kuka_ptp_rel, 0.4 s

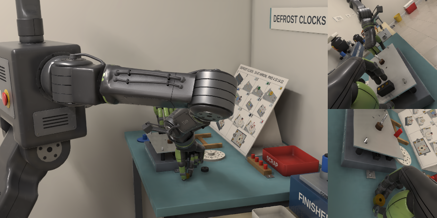R joints 88 56 -120 124 -146 39 -120, 405 -151 15, 0 1 -100, 81 59 1, 17, tips 15 29 124, 24 61 125, 6 61 125, -10 43 56, -22 42 51. L joints 56 24 -42 59 102 -98 -86, 504 115 81, -11 -29 -95, 36 88 -31, 43, tips 15 -18 124, 23 -75 126, 6 -75 125, -10 -40 66, -22 -39 59. Torso joints 439. Base. Camera -305 -1091 514, 54 80 -24, 82 -57 -3

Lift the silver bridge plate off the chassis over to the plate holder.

R: PTP_REL {A1 -0.21, A2 -0.08, A3 0.02, A4 -0.18, A5 -0.18, A6 -0.09, A7 0.06}
R: GRIP(2.4)
L: PTP_REL {A1 -0.29, A2 -0.29, A3 -0.13, A4 -0.97, A5 -0.34, A6 0.20, A7 -1.04}
L: GRIP(37.0)
L: SET_thumb({thumb_x 0.2, thumb_y -4.0, thumb_z 1.0})
L: SET_index({index_x 0.0, index_y 5.9, index_z 0.0})
L: SET_middle({middle_x 0.0, middle_y 4.0, middle_z 1.0})
